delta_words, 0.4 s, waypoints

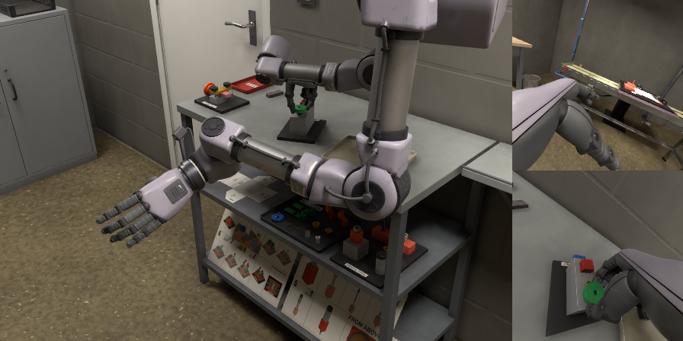R 109 633 1517, 0 100 0, 81 1 59, 35, tips 13 21 124, 23 71 125, 5 71 125, -12 42 56, -28 40 51. L -281 558 856, -85 51 14, 23 12 96, 96, tips 15 12 123, 26 -105 124, 5 -106 125, -16 -106 122, -40 -102 103. Base. Camera 734, -2 49 87, 100 4 0

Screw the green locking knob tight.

R left 1 up 1 cw 13 tipright 1 close 16t504511498i499493498m500494498r500500500l500500500 L right 0 tipaway 0 B500500500
